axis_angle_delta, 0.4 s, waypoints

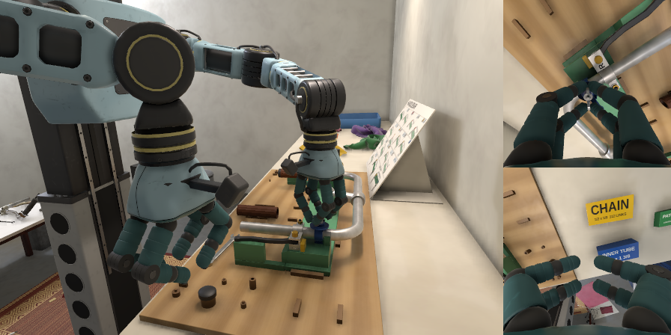R 391 -375 163, -1 0 -100, -27 -96 0, 15, tips 19 -15 109, 19 16 109, -19 15 109, -19 -15 109. L 510 -66 108, -1 0 -100, -81 59 1, 0, tips 19 8 131, 19 -8 131, -19 -5 131, -19 11 131. Base. Camera 565 -635 364, -30 92 -26, 95 30 -6

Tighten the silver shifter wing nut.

right position: 0.0 0.0 0.0; gripper: 1.5; thumb: 0.0 0.0 0.0; index: 0.0 0.0 0.0; middle: 0.0 -0.1 -0.1; ring: 0.0 0.0 0.0
left position: 0.0 0.0 0.0; rotation: 0.02 0.03 1.00 4.5; gripper: 2.9; thumb: 0.0 1.5 0.0; index: 0.0 -1.6 0.0; middle: 0.0 -1.8 0.0; ring: 0.0 1.3 0.0
base: 0.0 0.0 0.0
